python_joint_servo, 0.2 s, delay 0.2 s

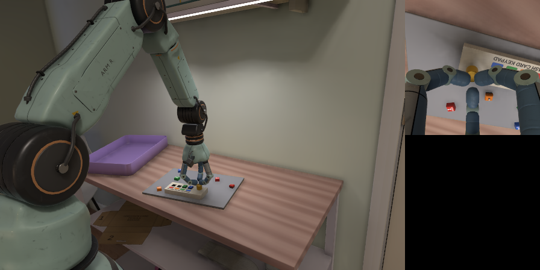R joints -9 35 106 -3 31 -74, 461 79 51, 0 -1 -100, 7 100 0, 12, tips 0 -12 133, 10 6 133, -16 9 133. Torso joints 269. Base. Camera -174 -452 476, 75 59 -29, 60 -80 -7
arm.servo_j([-0.162, 0.615, 1.847, -0.056, 0.536, -1.294])
arm.gripper.move(0.012)
arm.move_thumb(0.000, -0.012, 0.133)
arm.move_index(0.010, 0.006, 0.133)
arm.move_middle(-0.016, 0.009, 0.133)
torso.move(0.269)
base.move(0.000, 0.000, 0.000)

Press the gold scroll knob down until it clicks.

arm.servo_j([-0.162, 0.643, 1.840, -0.058, 0.516, -1.292])
arm.gripper.move(0.004)
arm.move_thumb(0.000, -0.007, 0.132)
arm.move_index(0.004, 0.002, 0.133)
